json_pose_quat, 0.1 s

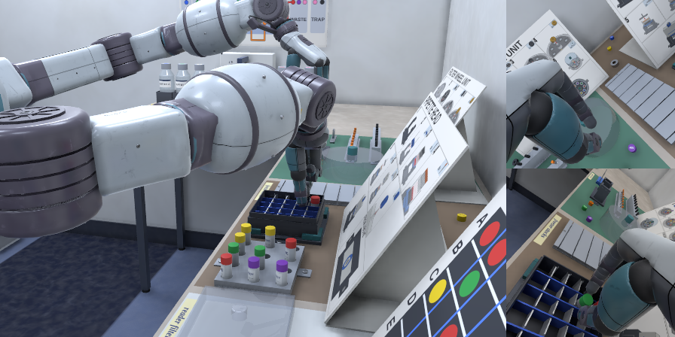R 772 362 64, 2 6 -100, 4 100 6, 10, tips 22 36 153, 23 80 155, 8 54 92. L 723 674 201, -1 0 -100, -97 25 1, 1, tips 21 -42 153, 24 -73 155, 9 -55 93. Camera 906 -564 407, -24 92 -30, 97 25 0
{"right": {"position": [0.772, 0.362, 0.064], "rotation": [0.011, 0.021, 0.999, 0.029], "gripper": 0.010, "thumb": [0.022, 0.036, 0.153], "index": [0.023, 0.080, 0.155], "middle": [0.008, 0.054, 0.092]}, "left": {"position": [0.723, 0.674, 0.201], "rotation": [0.004, 0.610, -0.792, -0.001], "gripper": 0.001, "thumb": [0.021, -0.042, 0.153], "index": [0.024, -0.073, 0.155], "middle": [0.009, -0.055, 0.093]}}

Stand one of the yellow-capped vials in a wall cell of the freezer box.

{"right": {"position": [0.768, 0.353, 0.087], "rotation": [0.015, 0.077, 0.996, 0.032], "gripper": 0.013, "thumb": [0.022, 0.035, 0.153], "index": [0.023, 0.082, 0.155]}}
